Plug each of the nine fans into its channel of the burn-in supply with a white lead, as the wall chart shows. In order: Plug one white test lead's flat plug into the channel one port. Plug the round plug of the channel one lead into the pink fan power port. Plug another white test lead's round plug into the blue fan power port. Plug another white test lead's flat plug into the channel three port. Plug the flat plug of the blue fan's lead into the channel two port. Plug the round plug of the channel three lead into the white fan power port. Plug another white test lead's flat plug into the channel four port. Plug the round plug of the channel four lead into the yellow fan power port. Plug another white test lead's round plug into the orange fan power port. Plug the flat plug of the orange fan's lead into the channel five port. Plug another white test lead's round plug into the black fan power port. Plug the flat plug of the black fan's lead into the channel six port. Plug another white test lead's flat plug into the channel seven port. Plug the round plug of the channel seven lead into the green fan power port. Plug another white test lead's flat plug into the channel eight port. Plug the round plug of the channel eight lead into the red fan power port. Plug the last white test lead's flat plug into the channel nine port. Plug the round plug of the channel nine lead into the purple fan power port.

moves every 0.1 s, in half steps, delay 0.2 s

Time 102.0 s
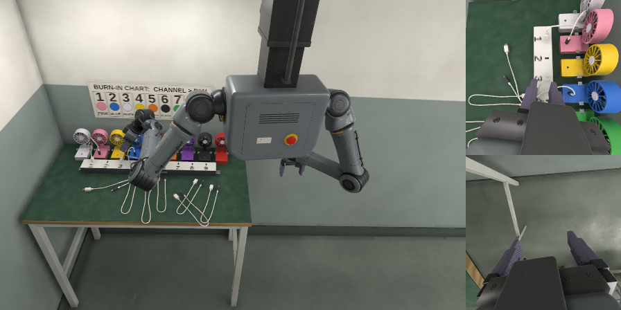C540 R593784561500600500599500514094e638726495 L385754560445584498518514597026e429718477

L486504485480526503500
L486504485481526505500
L484504486481526505500
L484504486480524503500
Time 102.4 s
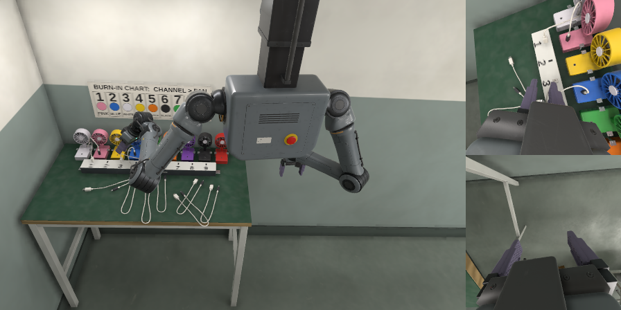C540 R593784561500600500599500514094e638726495 L381755557443582496536529589026e431717474

L486504485480524503500
L486504485481526505500
L486504485480526503500
L484502486478524503500
